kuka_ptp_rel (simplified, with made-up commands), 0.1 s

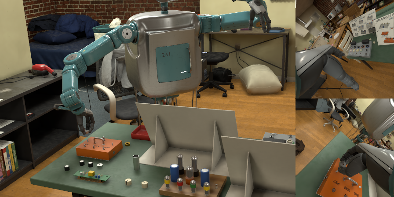R joints 14 69 -21 67 96 -103 -144, 262 -542 96, 0 -1 -100, -62 79 0, 17, tips 16 31 124, 24 63 125, 6 62 125. L joints 94 66 -46 119 82 -105 47, 415 315 493, 0 0 -100, -100 0 0, 96, tips 15 12 123, 21 -106 124, 4 -106 125. Torso joints 389. Base. Camera 1996 -953 807, -88 37 -31, 41 91 -6

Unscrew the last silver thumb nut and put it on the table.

R: PTP_REL {A1 -4.61, A2 1.86, A3 2.15, A4 1.47, A5 3.66, A6 3.12, A7 2.17}
R: GRIP(1.5)
L: PTP_REL {A1 -0.04, A2 -0.04, A3 -0.04, A4 -0.12, A5 -0.07, A6 0.05, A7 -0.08}
